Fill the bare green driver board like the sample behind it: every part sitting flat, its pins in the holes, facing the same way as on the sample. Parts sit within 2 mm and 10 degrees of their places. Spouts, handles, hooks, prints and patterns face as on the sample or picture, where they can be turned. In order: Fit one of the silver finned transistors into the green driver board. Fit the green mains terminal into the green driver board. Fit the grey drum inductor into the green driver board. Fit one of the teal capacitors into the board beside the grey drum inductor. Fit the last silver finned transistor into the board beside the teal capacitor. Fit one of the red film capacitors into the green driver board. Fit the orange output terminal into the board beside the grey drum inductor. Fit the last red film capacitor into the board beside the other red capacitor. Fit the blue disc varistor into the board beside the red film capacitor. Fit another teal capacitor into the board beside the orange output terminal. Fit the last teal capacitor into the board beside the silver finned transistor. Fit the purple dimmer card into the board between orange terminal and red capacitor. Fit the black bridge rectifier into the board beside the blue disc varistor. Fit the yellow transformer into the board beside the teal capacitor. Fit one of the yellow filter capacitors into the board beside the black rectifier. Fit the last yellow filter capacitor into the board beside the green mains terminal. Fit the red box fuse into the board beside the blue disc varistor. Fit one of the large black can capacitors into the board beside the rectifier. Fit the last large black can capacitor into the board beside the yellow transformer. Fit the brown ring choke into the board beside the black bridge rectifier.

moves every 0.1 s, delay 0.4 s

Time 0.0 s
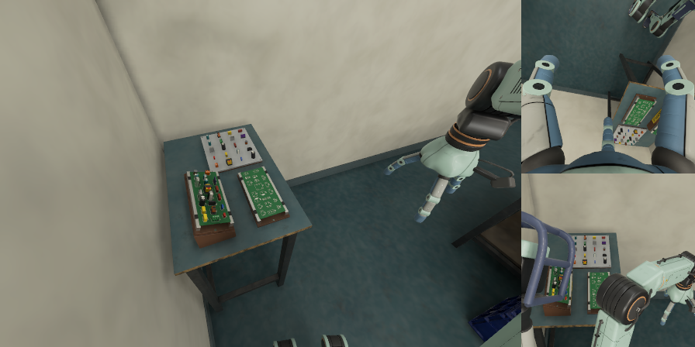C547 R598599332499600501400500492142t500418647i571541647m429541647e558511259

hold
B500499501
B501497503
B502495506
B503492510
B504489513
B505486516
B506484519
B507482522
B508479524
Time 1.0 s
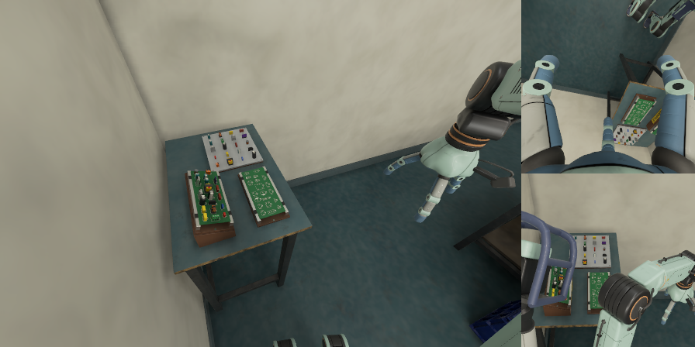C547 R598599332500600501400500492142t500418647i571541647m429541647e558511259

B508477527
B509475530
B510473532
B511471534
B512469537
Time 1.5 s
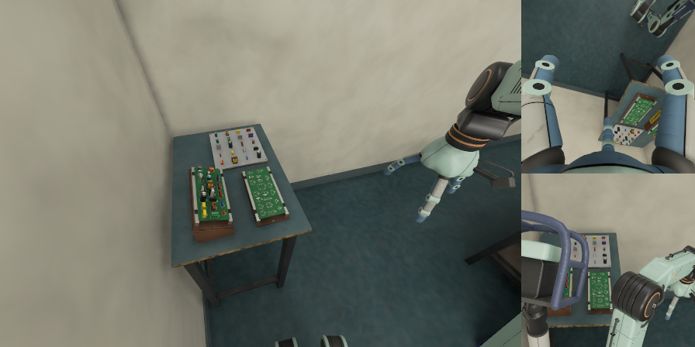C547 R598599332500600500400500492142t500418647i571541647m429541647e558511259

B513468538
B514466540
B514465541
B514464543
B514463545
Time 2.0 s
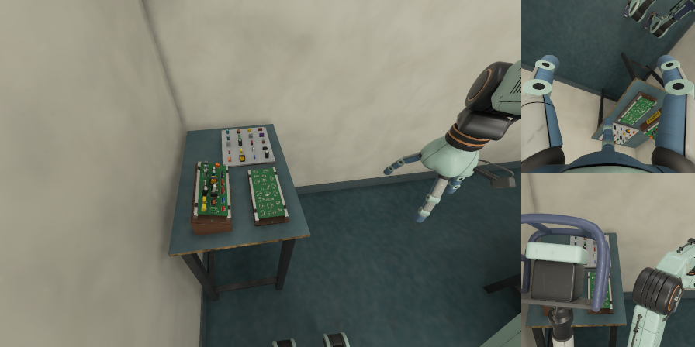C547 R598599332500600500400500492142t500418647i571541647m429541647e558511259

B515462545
B515462545
B515462545
B515461547
B516461547
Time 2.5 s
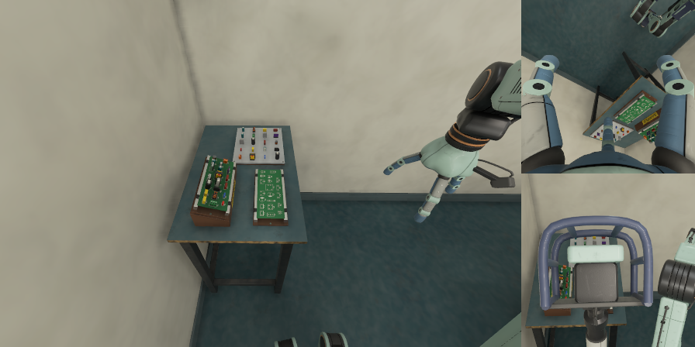C547 R598599332500600500400500492142t500418647i571541647m429541647e558511259

B516461546
B515462545
B515462545
B514463544
B514464543
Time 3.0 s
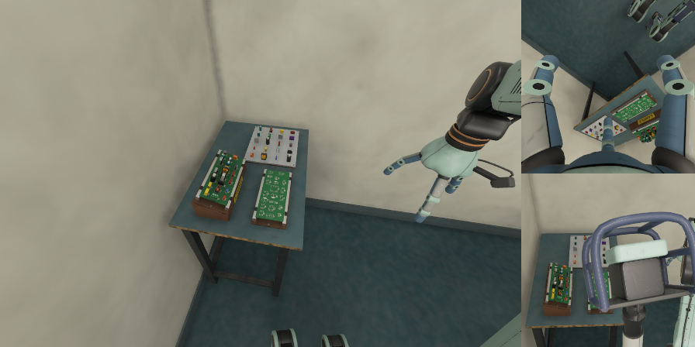C547 R598599332500600501400500492142t500418647i571541647m429541647e558511259

B514465541
B513466540
B512468539
B512470537
B511471534
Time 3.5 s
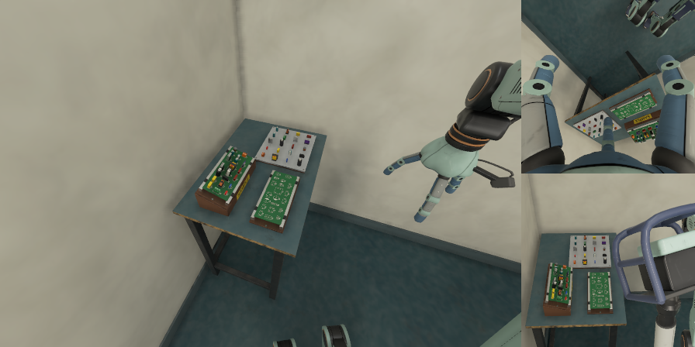C547 R597599332499600500400500492142t500418647i571541647m429541647e557511259

B510473532
B510475529
B509477527
B508479525
B507482522
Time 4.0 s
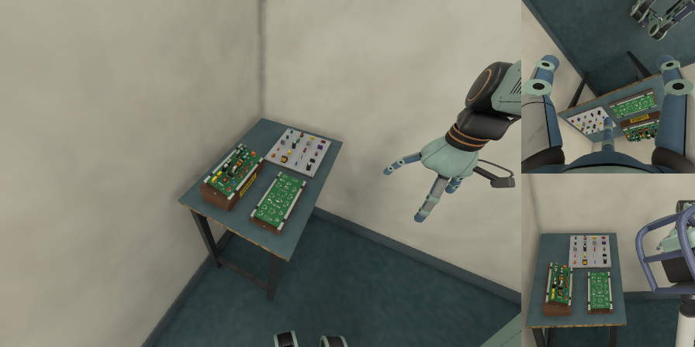C547 R598599332500600500400500492142t500418647i571541647m429541647e558511259

B506484519
B504486516
B503489513
B503492509
B502495506
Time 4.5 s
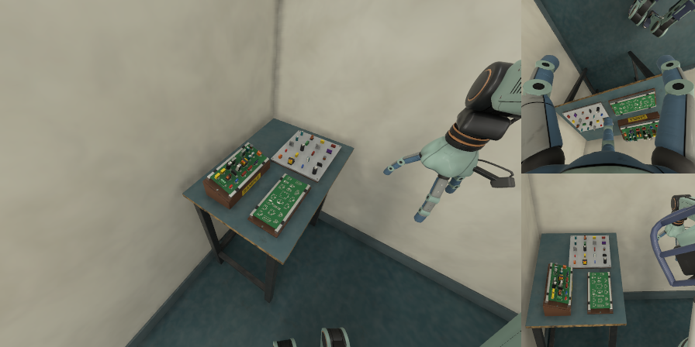C547 R597599332499600500400499492142t500418647i571541647m429541647e557511259

B501497503
B501498502
B501497503
B502495505
B504492508
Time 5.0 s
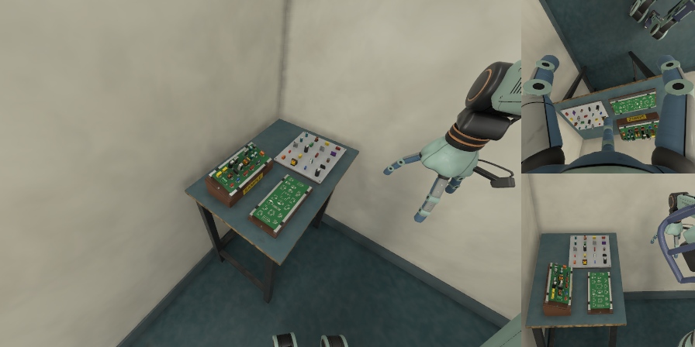C547 R598599332499600500400499492142t500418647i571541647m429541647e558511259

B506489511
B507486514
B508483516
B509481519
B509479521
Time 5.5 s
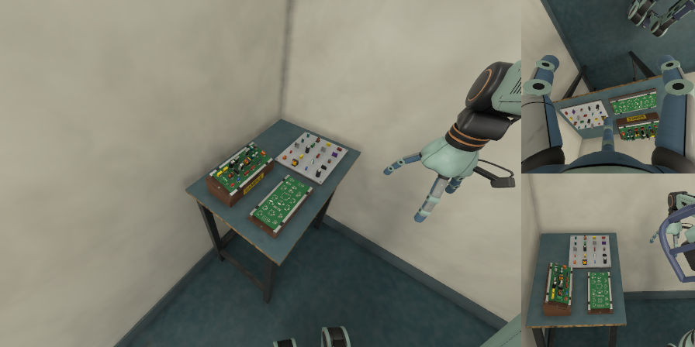C547 R598599332500600501400500492142t500418647i571541647m429541647e558511259

B511476523
B512474526
B513472528
B514471529
B515469531
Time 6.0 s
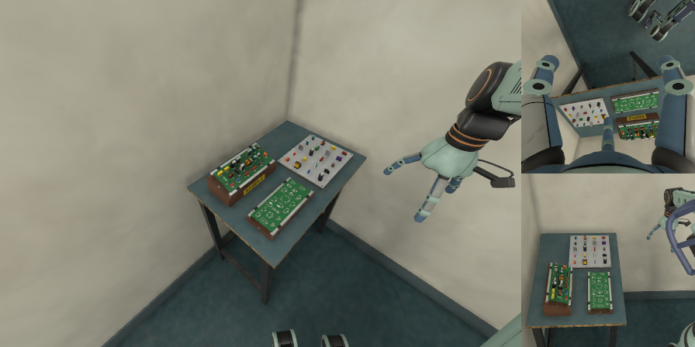C547 R598599332500600500400500492142t500418647i571541647m429541647e558511259

B516467533
B517466534
B517465535
B518464536
B518463537
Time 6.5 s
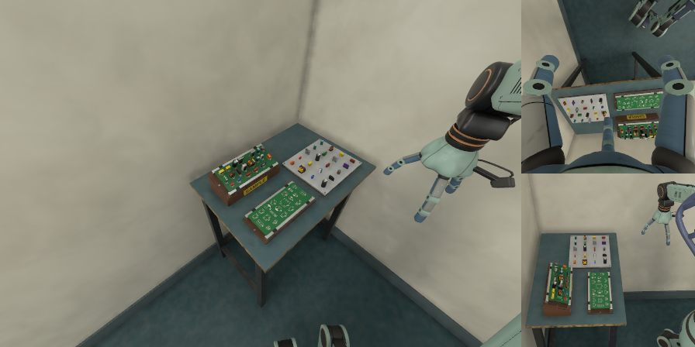C547 R598599332500600501400500492142t500418647i571541647m429541647e558511259

B518462538
B519461539
B519461539
B519461539
B519462539
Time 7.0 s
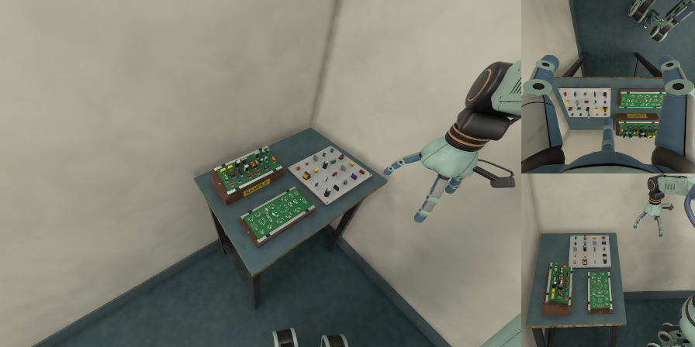C547 R598599332500600500400500492142t500418647i571541647m429541647e558511259

B519462538
B518462537
B518463537
B518464537
B517465535
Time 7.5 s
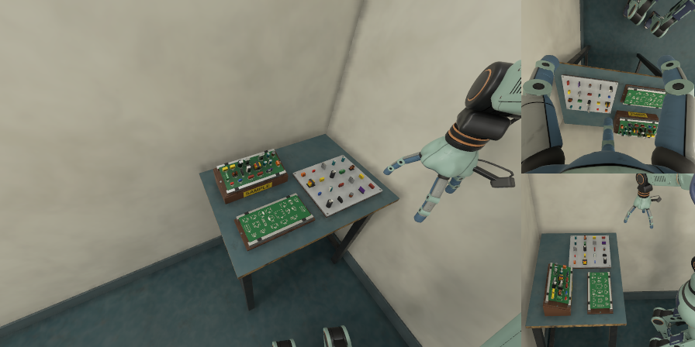C547 R598599332500600500400500492142t500418647i571541647m429541647e558511259

B516467533
B516468532
B515469531
B514471529
B513473527
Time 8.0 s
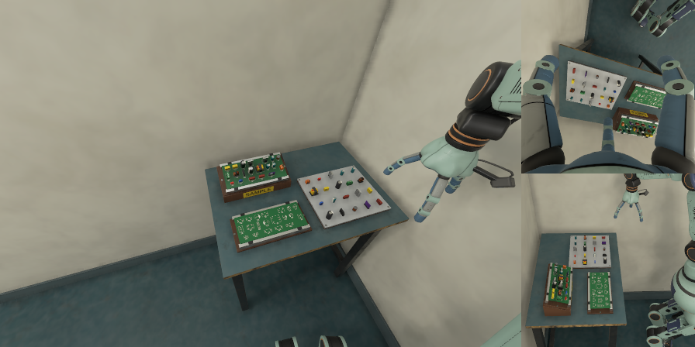C547 R597599332500600500400500492142t500418647i571541647m429541647e557511259

B512475525
B511477523
B509479520
B508482518
B507484516
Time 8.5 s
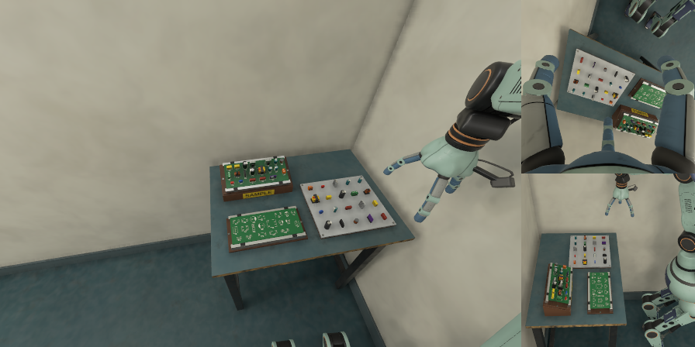C547 R597599332499600500400500492142t500418647i571541647m429541647e557511259

B506487513
B505489510
B504492508
B502495505
hold
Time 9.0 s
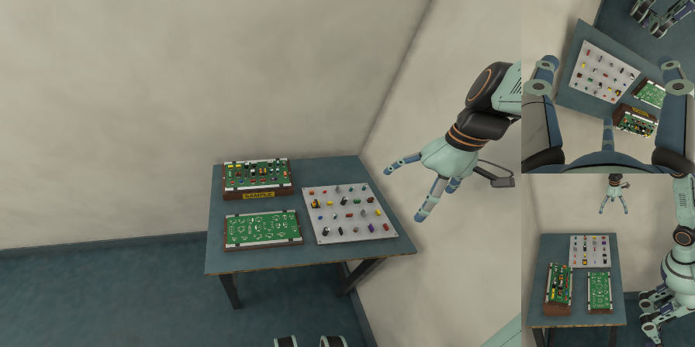C547 R597599332499600500400499492142t500418647i571541647m429541647e557511259

hold
hold
hold
hold
R498500501t500509500i492495500m508495500
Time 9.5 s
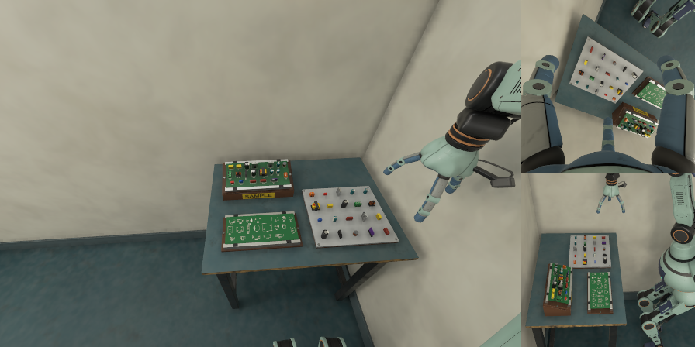C547 R597599332499600500400499492142t500418647i571541647m429541647e557511259

R494500503t500512500i490494500m510494500
R486499508t500511500i490495500m510495500
R477499514t500504501i498499501m502499501
R467500521t500510502i484491502m516491502
R459500526t500499499i498499499m502499499
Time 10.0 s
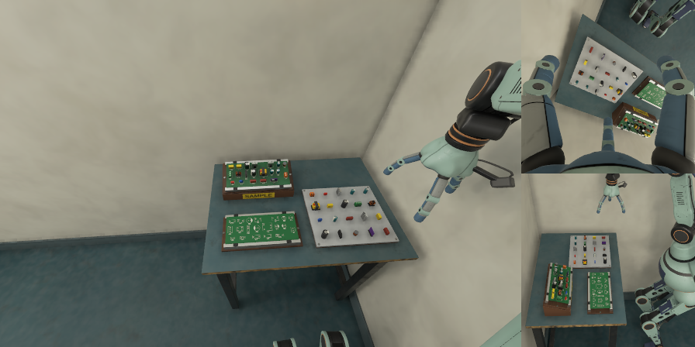C547 R597599332499600500400499492142t500420647i569540647m431540647e558511259

R454500529t500499498
R451500530t500498499i501500499m499500499
R450500530t500514501i483490500m517490500
R450501530t500501500i502501500m498501500
R450502531
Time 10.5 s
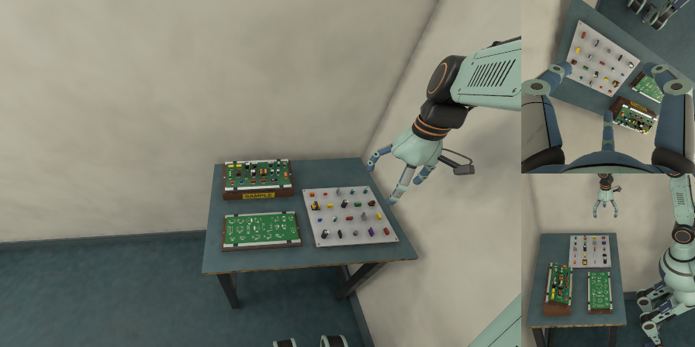C547 R583599341500600500400500492109t500435648i553530649m447530649e556512262

R450504531
R451510530
R452518530
R456526528
R463530523
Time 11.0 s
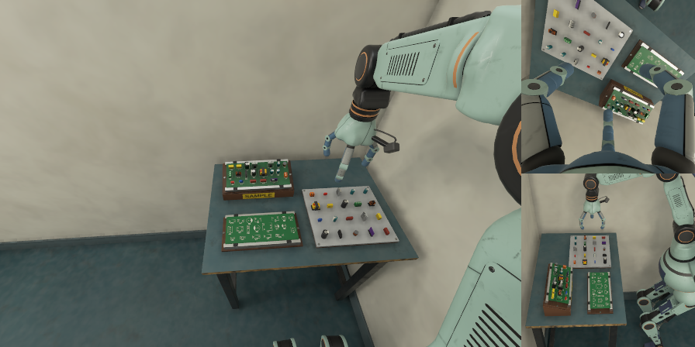C547 R555599358500600500400500492110t500435647i554531648m446531648e553516273

R474528516
R484523510
R493514505
R498507501
hold
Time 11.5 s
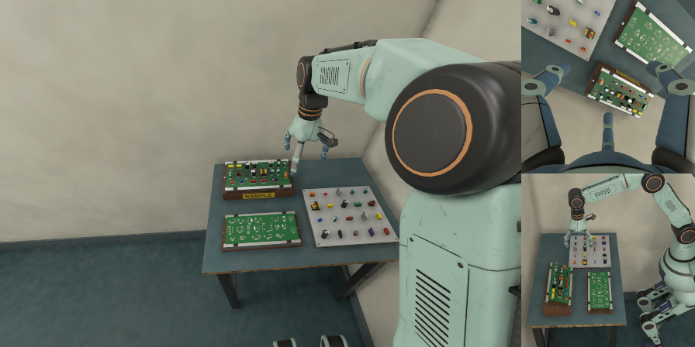C547 R530610372500600499400500493118t500433647i558534647m442534647e545526290

hold
hold
R500501500t500513500i491495500m509495500
R501503500
R502505501500501500500i491495500m509495500
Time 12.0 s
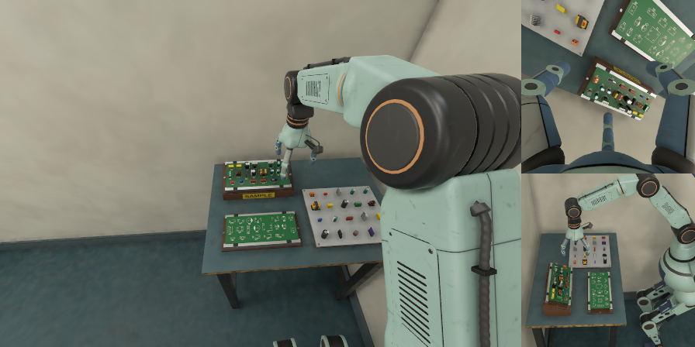C547 R526617375499600500400499493118t500433647i558534647m442534647e543530294

R504506501t500504500i491495500m509495500
R507509501500502500500t500502500i490494500m510494500
R510511501500503500500t500504500i490494500m510494500
R513513502500504500500t500506500i490494500m510494500
R517515503500504500500t500508500i490494500m510494500
R520515504500505500500t500511500i489494500m511494500
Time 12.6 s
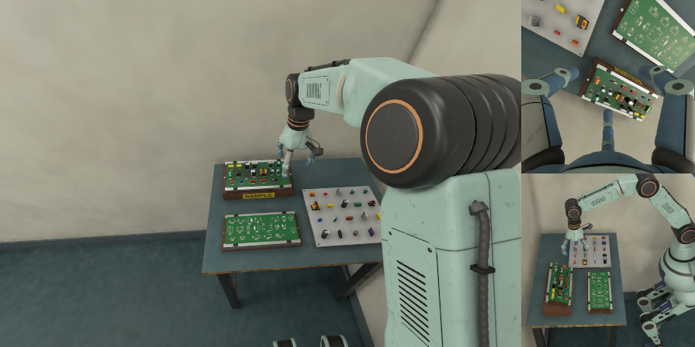C547 R527619376499600500400499493094t500446647i548528647m452528647e543530294

R522515504500506499500t500512500i489494500m511494500
R525516504500507499500t500512500i489494500m511493500
R526516504500507500500t500512500i489493500m511493500
R527516505500508500500t500512500i495497500m506497500
R528516505501508500500t500512500i494497499m506497499
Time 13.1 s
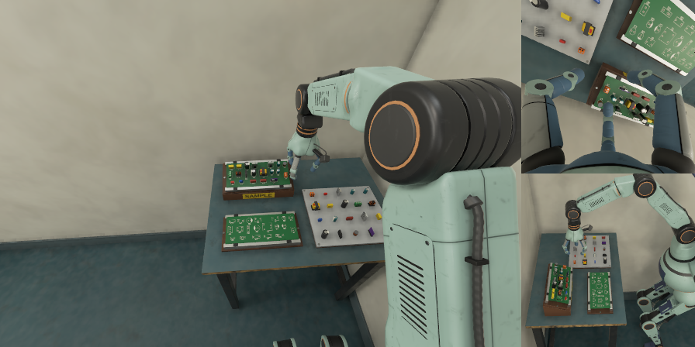C547 R535626377499600500400499501065t500455647i533519647m467519647e546532297

R529516505500508500500t500504499i493496498m507496498
R528516505500508500500t500512495i481489491m519489491
R528516505500507500500t500504499i496497498m504497498
R528516505500507500500t500511496i490494494m510494494
R528516505500508500500t500497502i506503503m494504503
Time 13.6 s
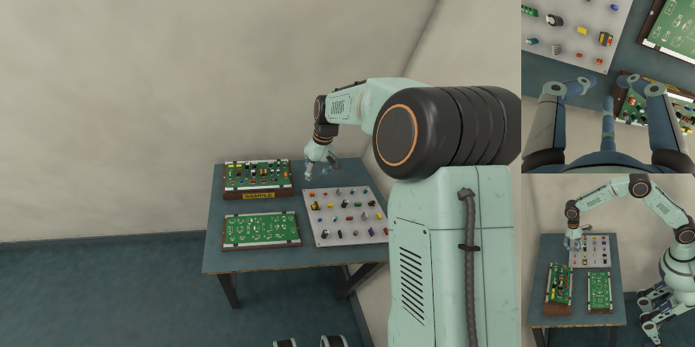C547 R548634379500600500401500514034t500472647i521512647m480512647e551536301

R526516505501508499500t500497502i508505504m492505504
R525516504501507499500t500495503m490506505
R523516504500506500500
R520516504500505500500
R518515503500505500500
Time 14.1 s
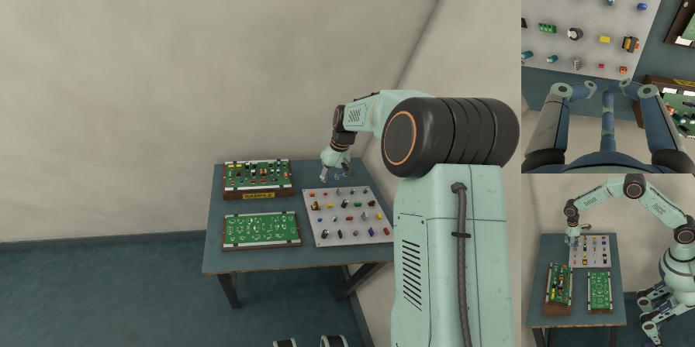C547 R565644382499600500404499529007t500485643i508504642m492504642e558541306

R514514502500504500500
R510512502500503499500
R507511501
R505508501501501500500
R502506500
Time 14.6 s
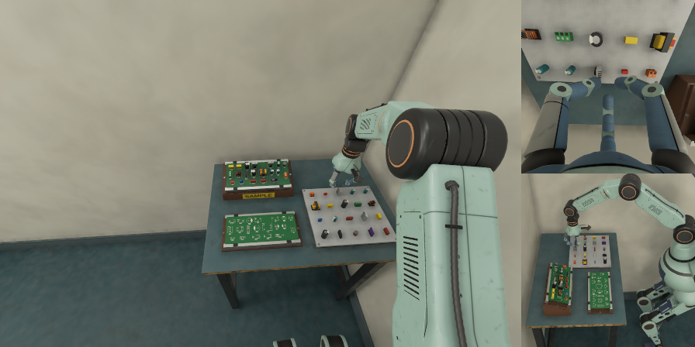C547 R577653384499600500408499540024t500479646i517510646m483510647e564548310

R501504500
R500502500
R500501500
hold
hold
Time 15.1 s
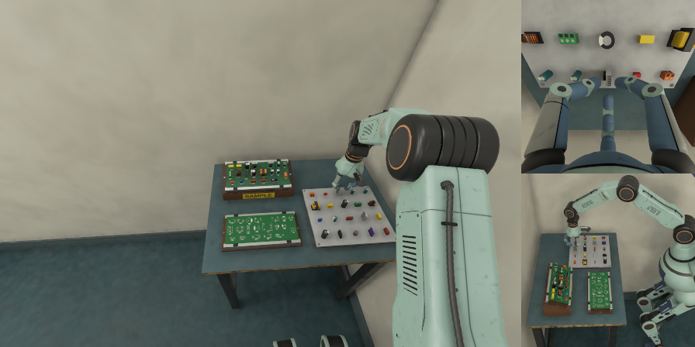C547 R581658385499600501410499543025t500479646i517510646m483510647e566551312

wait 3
R500503500
R501507500499501500500
R501512500
R501514501
R500512501
R500508500
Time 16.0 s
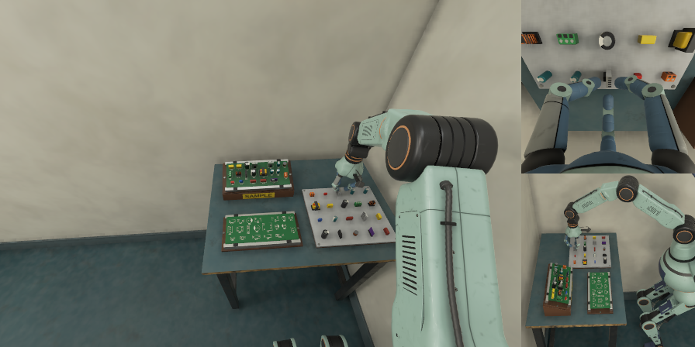C547 R581659385499600501410499543025t500479646i517510646m483510647e566551312

R500504500
hold
hold
hold
Rt500505500i496498500m504498500
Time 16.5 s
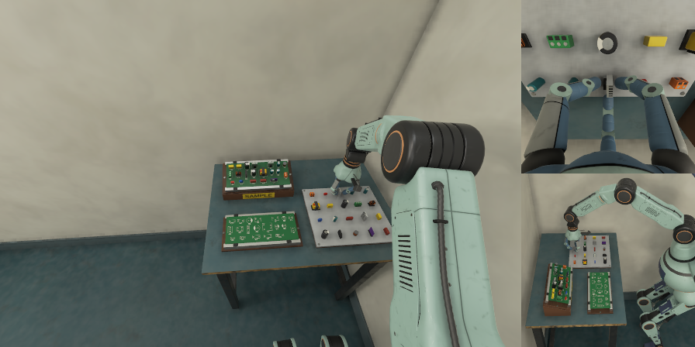C547 R581665385499600500410500544025t500479646i517510646m483510647e566555314

hold
Rt500505500i496498500m504497500
Rt500505500i496498500m504497500
Rt500500499i500499500m504497500
Rt500499500i501500500m505498500
Rt500503498i497497498m503499498
Rt500508497i492495496m505497496
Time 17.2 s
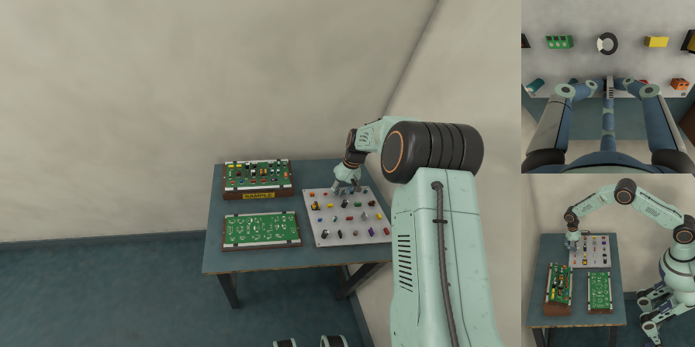C547 R581666385499600500410500544017t500484647i514509647m486508647e566555314

Rt500508497i490494495m507496495
Ri491495496
hold
Ri492494496
hold
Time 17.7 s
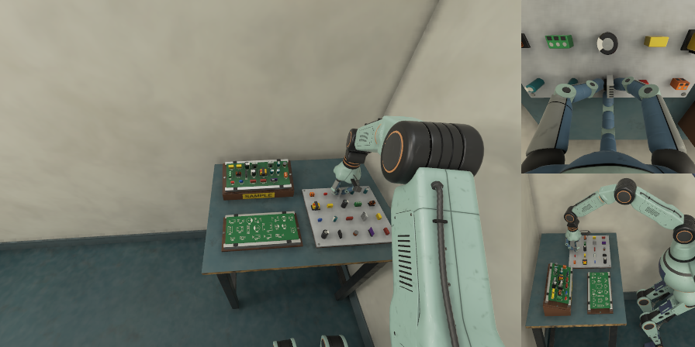C547 R581666385499600500410500544013t500485646i514508647m489506647e566555314

Rt500507497i491494495
R500499500
R500497500m507496496
R499491499i491493495
R497482498500502500500t500507497i490493495
R489478496500506500500t500508497
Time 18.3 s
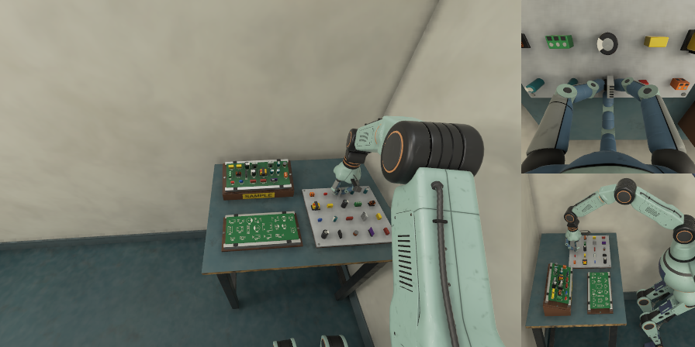C547 R581666385499600500410500544011t500486646i513508646m490506646e566555314

R478482491500512500500m508496496
R466488486499518500500i490493494
R456494482499524500500t500508496i489492494
R449498480499528500500t500509496i489492493m509496496
R445500478499530501500
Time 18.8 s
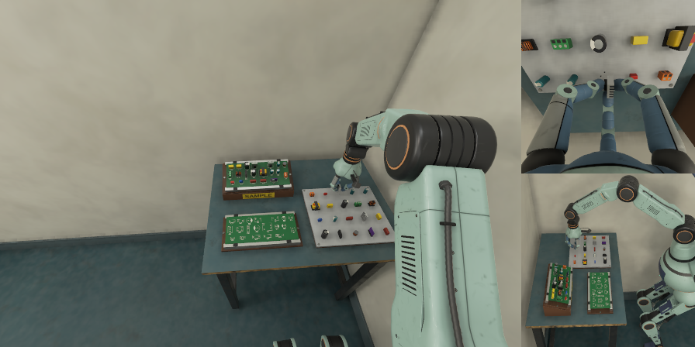C547 R577658384499600500413499550011t500486646i512508647m490506645e565551312

R445500477499531501500
R444500477499531501500
R445500477499530501500
R445500477499531501500
R445500477499531501500
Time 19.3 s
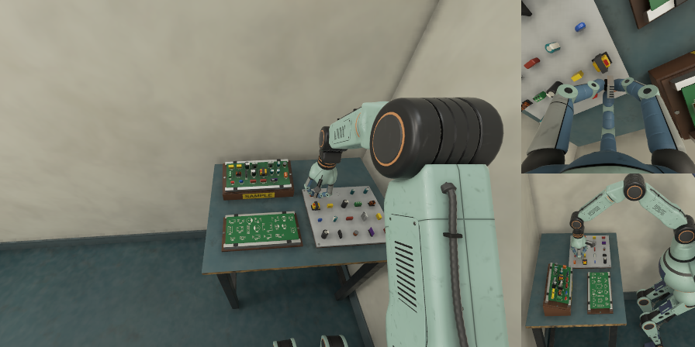C547 R551656373499600499448500585011t500487646i512508646m490506646e554541305

R444500478500531502500
R447501479500530502500
R453502480499527501500
R463504485499521501500
R474507490500514501500
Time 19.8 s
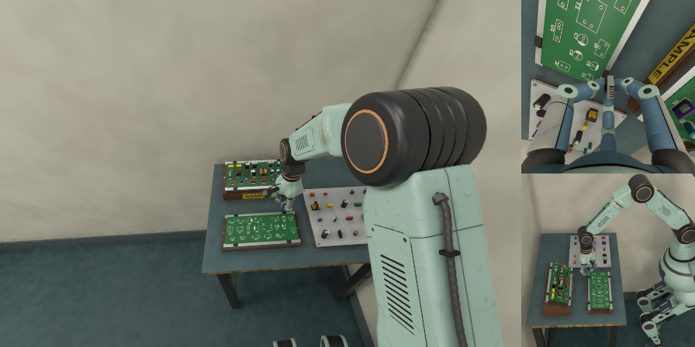C547 R520656360497600499503502600011t500487646i512508646m490506646e541535299

R486507494500508501500
R494505497500504501500
hold
R500501500
Ri488492493m508496496
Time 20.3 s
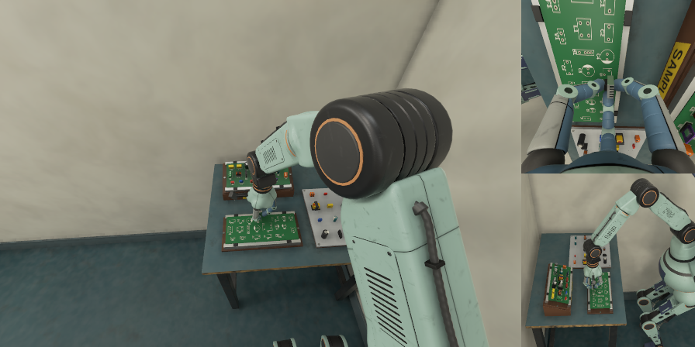C547 R500658352496600500541502591011t500487646i512508646m490506646e531535296

hold
hold
hold
hold
hold
R501501500500499501500
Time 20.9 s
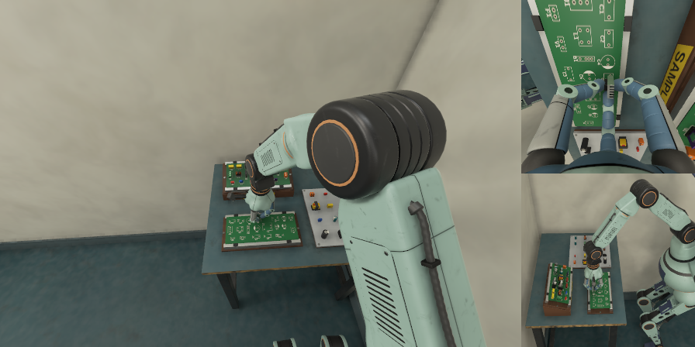C547 R499659351495600500543502590011t500487646i512509646m490506646e530535296

R501502500
R501502500499499501500
R501503500499499501500
R501504500
R502504500
R501503500
R500503500
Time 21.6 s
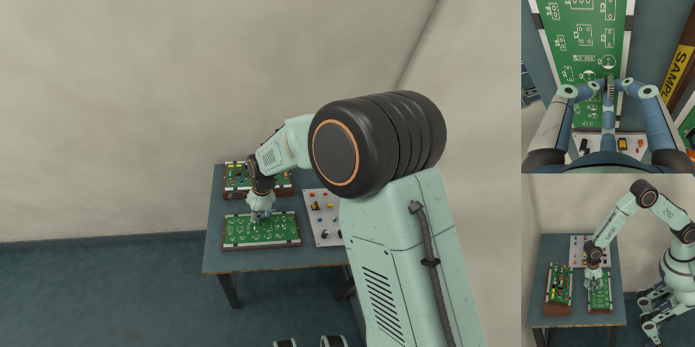C547 R499660351494600499542503591011t500487646i512509646m490506646e530536297

Rt499509495m507497496
R500502500
hold
hold
Rt500507497i492493496m506497498
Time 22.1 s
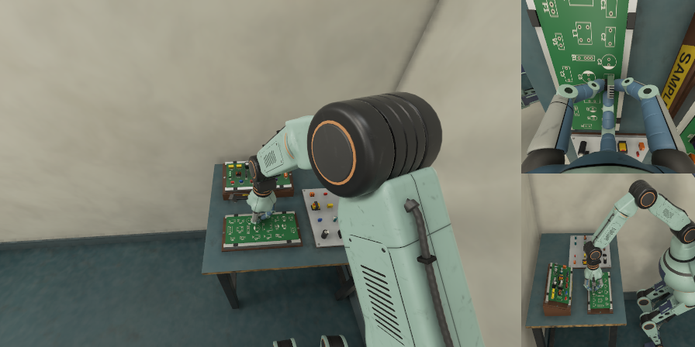C547 R500662351493600499542504591011t500487646i512509646m490506646e530537298

Rt500502499i497498498m502499499
Rt500499500i501501500m499501500
Rt500497500i503502500m497502500
Rt500495500i504502500m496503500
Rt500494500i505502500m494503500
Ri503500500
hold
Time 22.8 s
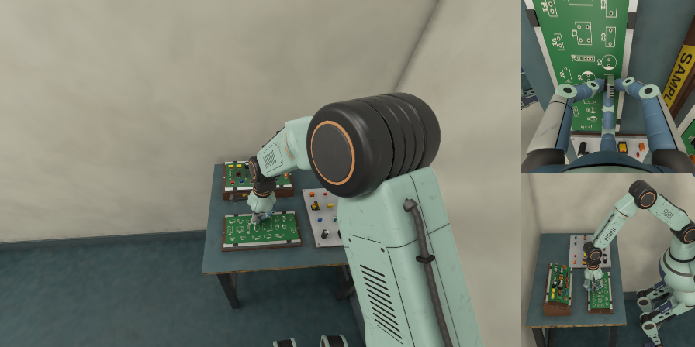C547 R500662351493600499542504591013t500486646i513509646m490507646e530537298

R500499501m498501501
R500497501
R500494500
R502488500
R506482501
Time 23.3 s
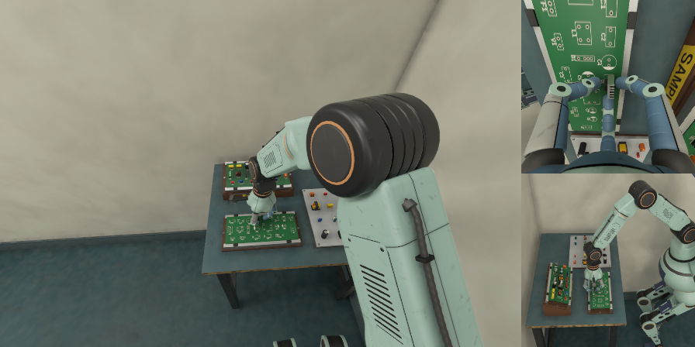C547 R500662351493600499542504591025t500479646i518511646m483510646e530537298

R516481503
R527485505
R540492508500500499500
R550498510
R555500511500500499500
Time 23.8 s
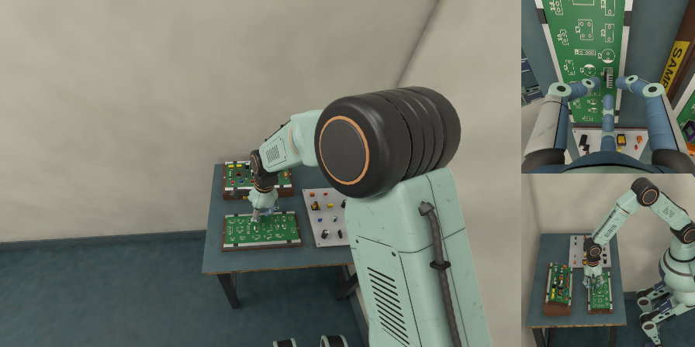C547 R501657352493600499542504591026t500479646i518511646m482511647e532534296

R557500511500501498500
R558500511
R559500511
R558500511500500498500
R558500511
